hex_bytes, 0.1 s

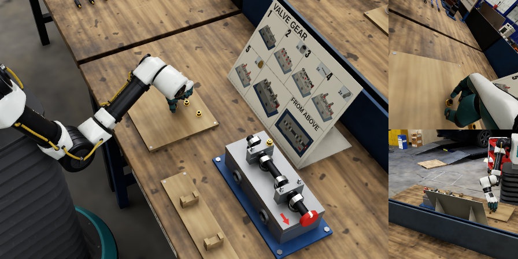R -59 1180 1098, 0 100 0, 16 0 99, 14, tips 15 26 124, 15 67 125, 7 43 74, -10 40 66, -21 39 59. Base. Camera 1197, 0 76 64, 100 0 0

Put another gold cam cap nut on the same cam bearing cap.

800800800800800800DDA8048108018017E7800800800800800800800800800800800800800
